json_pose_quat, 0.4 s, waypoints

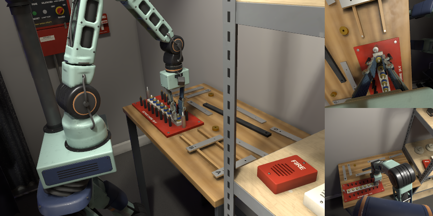R 376 135 56, 0 0 -100, -96 -26 0, 21. Base. Camera 109 -840 577, 19 88 -44, 96 -25 -10
{"arm": {"position": [0.376, 0.135, 0.056], "rotation": [0.001, -0.794, 0.607, 0.001], "gripper": 0.021}, "base": [0.000, 0.000, 0.000]}

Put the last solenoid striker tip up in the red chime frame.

{"arm": {"position": [0.376, 0.135, 0.048], "rotation": [0.001, -0.792, 0.611, 0.001], "gripper": 0.036}}
